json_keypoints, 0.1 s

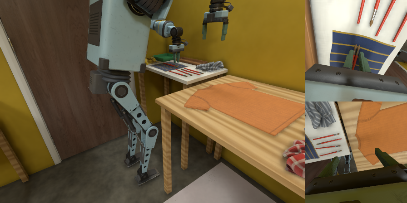R 376 -320 1037, 0 0 -100, 0 -100 0, 110. L 432 46 849, -1 0 -100, -100 2 1, 18. Base. Camera -375 -917 1127, 45 77 -44, 84 -53 -6
{"right": {"points": [375.9, -320.1, 1157.3, 375.9, -255.2, 1037.3, 375.9, -385.2, 1037.3]}, "left": {"points": [432.8, 46.5, 968.9, 413.0, 46.6, 849.1, 451.1, 46.0, 848.8]}, "base": [0.0, 0.0, 0.000]}

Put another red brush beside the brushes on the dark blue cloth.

{"right": {"points": [375.6, -319.8, 1157.7, 375.7, -254.8, 1037.7, 375.7, -384.8, 1037.7]}, "left": {"points": [434.8, 2.4, 969.9, 415.2, 2.3, 850.0, 453.4, 1.7, 849.9]}, "base": [-0.2, 0.3, 0.000]}
